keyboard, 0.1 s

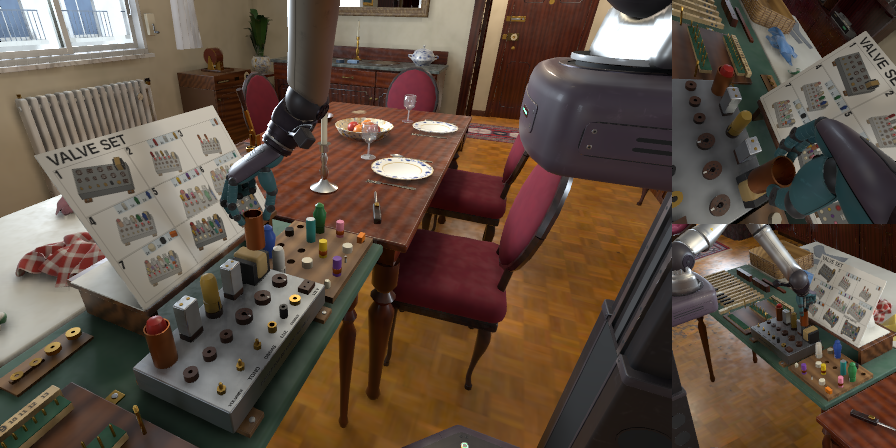R -152 340 637, 0 100 0, -96 0 -28, 32, tips 15 23 124, 24 69 126, 6 70 125, -10 42 59, -21 41 53. Base. Camera 558, 1 49 87, 100 -2 0

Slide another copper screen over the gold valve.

> a12 r4 s18 x15 middle 0 -1 -1
